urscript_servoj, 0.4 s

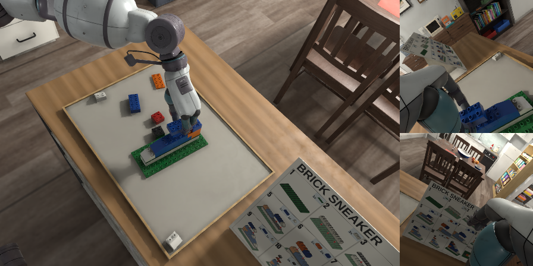R joints 121 67 -38 104 -102 105 -152, 670 -453 365, 0 0 -100, 100 0 0, 119, tips 21 -14 152, 30 130 154, 6 130 155. L joints 139 37 -99 87 128 -62 -47, 790 37 131, 1 -3 -100, -1 100 -3, 13, tips 21 -35 153, 25 -80 155, 9 -56 78. Torso joints 286. Base. Camera 505 -319 848, 37 36 -85, 82 -56 12
servoj([2.1135, 1.1746, -0.6708, 1.8140, -1.7800, 1.8325, -2.6517]) # right
rq_move(0) # right
set_thumb([0.021, -0.014, 0.152]) # right
set_index([0.030, 0.130, 0.154]) # right
set_middle([0.006, 0.130, 0.155]) # right
servoj([2.4305, 0.6406, -1.7203, 1.5103, 2.2280, -1.0749, -0.8255]) # left
rq_move(228) # left
set_thumb([0.021, -0.035, 0.153]) # left
set_index([0.025, -0.080, 0.155]) # left
set_middle([0.009, -0.056, 0.078]) # left
set_torso([0.286])
set_base([0.000, 0.000, 0.0000])

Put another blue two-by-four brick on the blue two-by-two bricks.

servoj([2.1050, 1.1799, -0.6708, 1.8191, -1.7789, 1.8255, -2.6504]) # right
servoj([2.3904, 0.6401, -1.7325, 1.5190, 2.2150, -1.0343, -0.8414]) # left
rq_move(255) # left
set_thumb([0.026, -0.061, 0.145]) # left
set_index([0.028, -0.055, 0.146]) # left
set_torso([0.289])
